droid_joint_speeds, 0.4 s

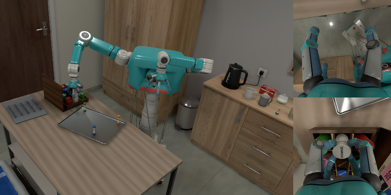R joints 73 116 -97 112 -78 61 -93, 287 -572 81, 0 1 -100, 17 -98 -1, 38, tips 0 -26 123, 25 0 123, 0 25 123, -26 0 123. L joints 113 35 -73 86 -66 97 -13, 418 31 308, 0 0 -100, 0 -100 0, 126, tips 0 73 123, 73 0 123, 0 -73 123, -73 0 123. Torso joints 422. Base. Camera 1819 7 1071, -86 -3 -51, -10 99 12

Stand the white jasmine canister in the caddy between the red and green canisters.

[-0.04, -0.04, -0.03, -0.01, -0.03, -0.08, 0.02, 0.65, 0.000, -0.035, 0.011, 0.048, 0.003, 0.016, 0.000, 0.048, 0.016, -0.048, 0.003, 0.016, 0.00, 0.00, 0.00, 0.00, 0.00, 0.00, 0.00, 0.00, 0.000, 0.000, 0.000, 0.000, 0.000, 0.000, 0.000, 0.000, 0.000, 0.000, 0.000, 0.000, 0.000, 0.000, 0.000, 0.000]
